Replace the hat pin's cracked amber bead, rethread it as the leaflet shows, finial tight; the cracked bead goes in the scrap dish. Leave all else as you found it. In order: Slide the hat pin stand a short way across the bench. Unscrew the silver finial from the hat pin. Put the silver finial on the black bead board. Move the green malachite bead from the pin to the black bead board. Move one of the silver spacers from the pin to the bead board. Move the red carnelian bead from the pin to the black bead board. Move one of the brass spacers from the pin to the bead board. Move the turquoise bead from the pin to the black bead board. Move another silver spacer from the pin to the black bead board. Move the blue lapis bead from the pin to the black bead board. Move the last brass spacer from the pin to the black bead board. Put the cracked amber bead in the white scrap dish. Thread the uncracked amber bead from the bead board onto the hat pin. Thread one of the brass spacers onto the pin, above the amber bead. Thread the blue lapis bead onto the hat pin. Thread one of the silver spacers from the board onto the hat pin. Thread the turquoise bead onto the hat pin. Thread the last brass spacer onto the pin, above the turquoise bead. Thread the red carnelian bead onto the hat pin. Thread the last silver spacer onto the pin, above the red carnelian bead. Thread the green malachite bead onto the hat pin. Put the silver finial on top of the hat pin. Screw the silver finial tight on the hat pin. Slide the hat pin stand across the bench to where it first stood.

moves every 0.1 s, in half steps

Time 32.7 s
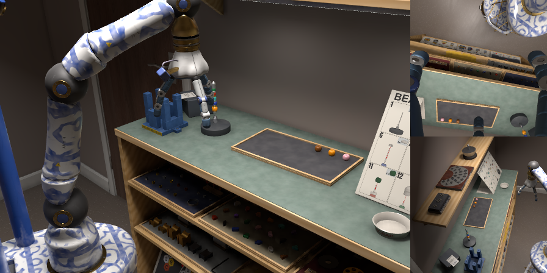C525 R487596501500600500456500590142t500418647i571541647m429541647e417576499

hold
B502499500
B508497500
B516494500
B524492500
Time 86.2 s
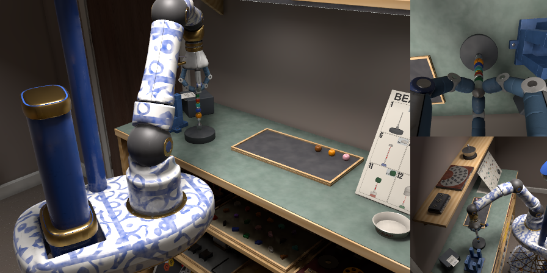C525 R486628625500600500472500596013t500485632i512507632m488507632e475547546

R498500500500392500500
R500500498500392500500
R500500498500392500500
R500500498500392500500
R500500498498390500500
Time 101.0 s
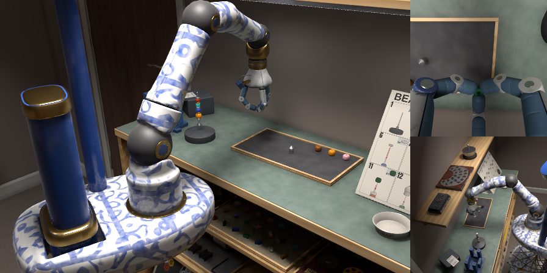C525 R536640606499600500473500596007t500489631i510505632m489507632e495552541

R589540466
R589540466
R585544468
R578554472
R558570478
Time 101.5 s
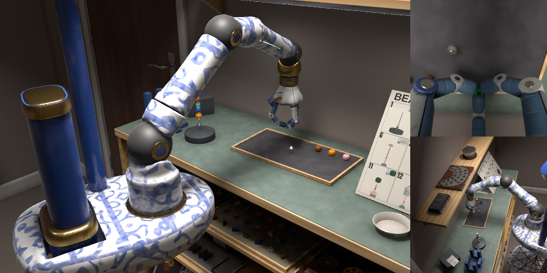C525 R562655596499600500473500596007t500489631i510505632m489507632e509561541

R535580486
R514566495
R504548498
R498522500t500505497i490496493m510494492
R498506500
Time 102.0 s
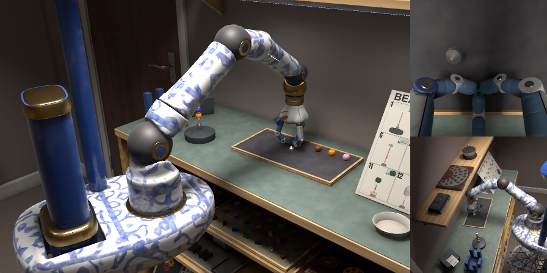C525 R565668595500600500473500596007t500489631i510505632m489507632e514568543

hold
hold
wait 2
R500502500
R500504500
R500504500
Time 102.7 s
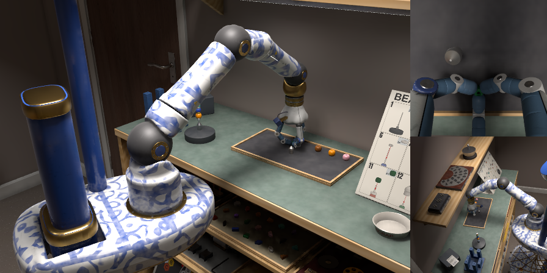C525 R565669595500600500473500596007t500489631i510505632m489507632e514568544

hold
R500502500
R500504500
R500504500
R498504500
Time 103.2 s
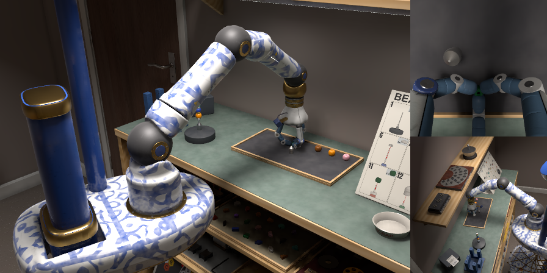C525 R565670595500600500473500596007t500489631i510505632m489507631e515569544

R500500500
hold
hold
hold
Ri489497494m509493493
hold
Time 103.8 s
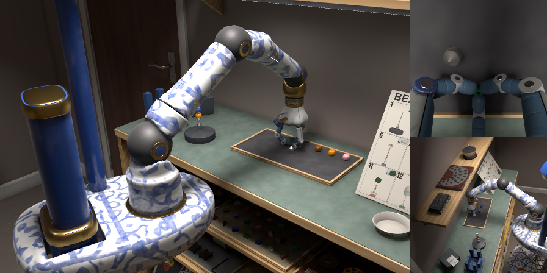C525 R565670595500600500473500596007t500489631i510505632m489506631e515569544

R498498500t500503499i494498497m505497497
Rt500500499i500499500m501500500
R500498500t500499500i501500500m500501500
Rt500498499i502501499m499501499
Ri502501499m498501499
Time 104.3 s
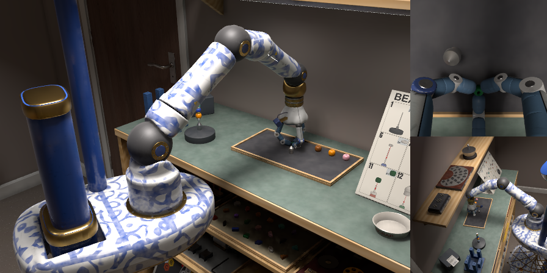C525 R565669595500600500473500596011t500487632i511506632m488507632e515569544

R500498498t500497499i502502499m498501499
R500486498t500494500i505504500m495503500
R500466500t500495501i505503501m496502501
R492444503
R477424508i502501501
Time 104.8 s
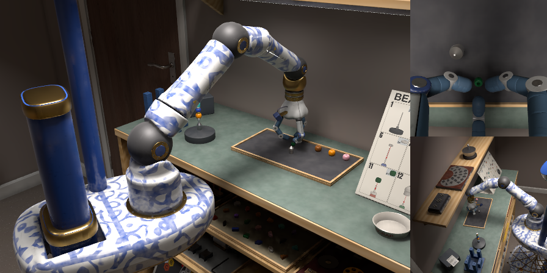C525 R564662595500600500473500596022t500481632i516509632m483510632e513565542

R457418517t500499501
R432432525
R417448532
R409454534
R409456532
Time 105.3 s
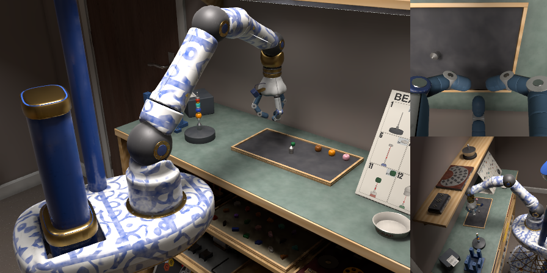C525 R545645602501600500473500596024t500480633i517510633m483510632e499554541

R409456534
R411456534
R409456534
R409458534
R409458534
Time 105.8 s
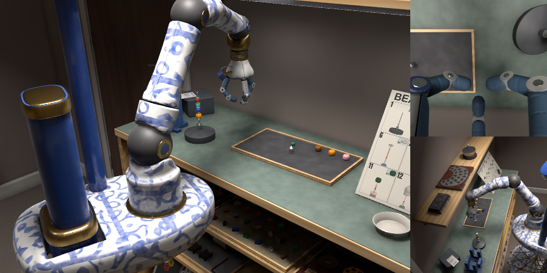C525 R520632612500600500473500596024t500480633i517510633m483510632e487548540

R411458534
R409458536
R409468536
R407482533
R420494530
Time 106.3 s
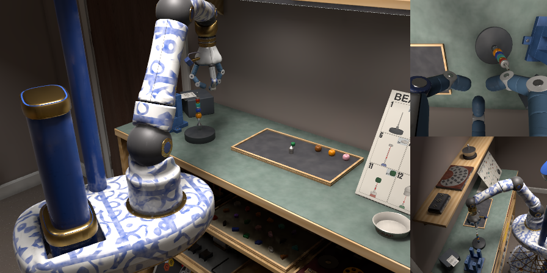C525 R494623621500600500473500596024t500480633i517510633m483510632e478546543

R442502522
R467504514
R488500505
hold
R500500498
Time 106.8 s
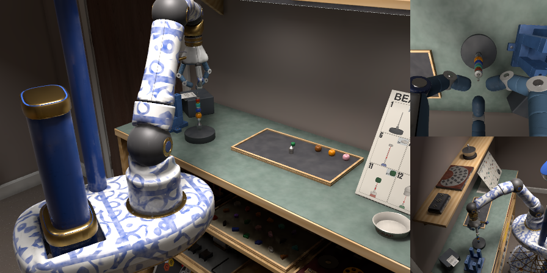C525 R485623625500600500473500596024t500480633i517510633m483510632e476547545

hold
hold
R500520500
R500542500
R500548500
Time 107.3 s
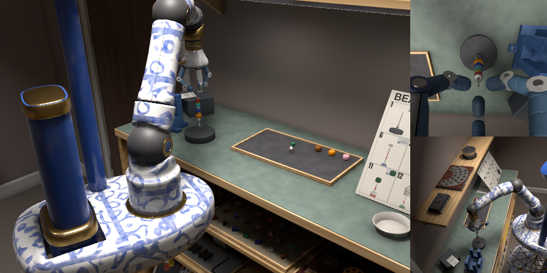C525 R485628624500600500473500596024t500480633i517510633m483510632e476547546

R500542500
R500524500
hold
R500500498
hold
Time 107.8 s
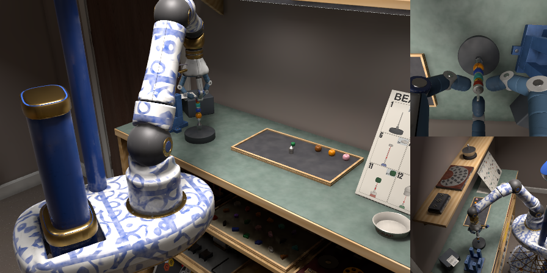C525 R485634624500600500473500596024t500480633i517510633m483510632e477548547

Rt500503500i497499500m502499501
Rt500506500i496498500m504498501
Ri495498500m504498500
Rt500505500i496497500m505497500
Rt500504500i496497500m505497500
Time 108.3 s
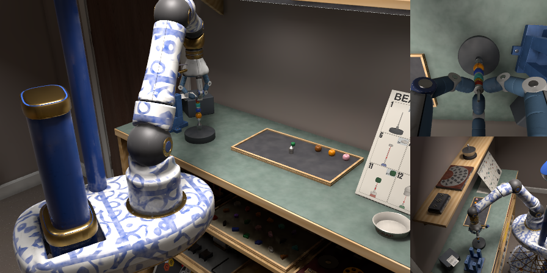C525 R485634624500600500473500596013t500486633i513507633m487508633e477548547

Rt500504500i496497500m505497500
Rt500499500i495498500m500500499
Rt500502498i497499497m503498497
Rt500503497i495498496m506497496
Ri497498496
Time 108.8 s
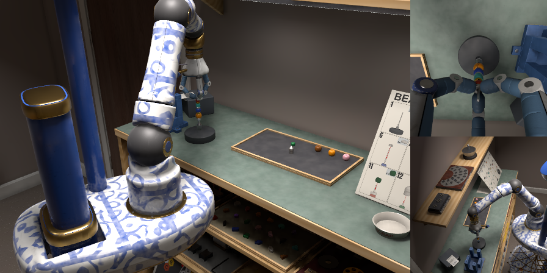C525 R485634624500600500473500596009t500488632i510506632m488506633e477548547

hold
Rt500504498i496498497m506497496
Ri494497496m506496495
R500498500
R500484500m506496496
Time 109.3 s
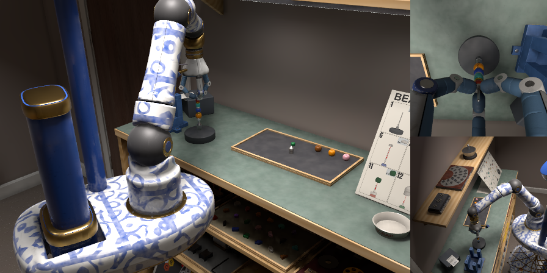C525 R486634624500600500473500596009t500488632i511505632m489507633e477548547

R500466500i495498496
R500454500t500504497
R504452498
R523466484
R547484465500502500500
